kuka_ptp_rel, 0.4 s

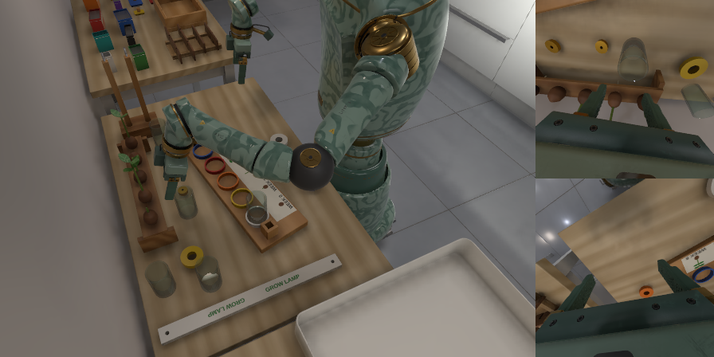R joints 104 42 -105 129 104 -92 112, 402 -143 141, 14 2 -99, -8 100 1, 110. L joints 72 48 -62 90 87 -98 74, 608 312 124, 34 4 -94, -12 99 0, 62. Torso joints 278. Base. Camera 422 918 821, -7 -65 -76, -99 12 -1

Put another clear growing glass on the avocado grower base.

L: PTP_REL {A1 -0.59, A2 5.74, A3 2.44, A4 -6.26, A5 0.64, A6 1.58, A7 -0.52}
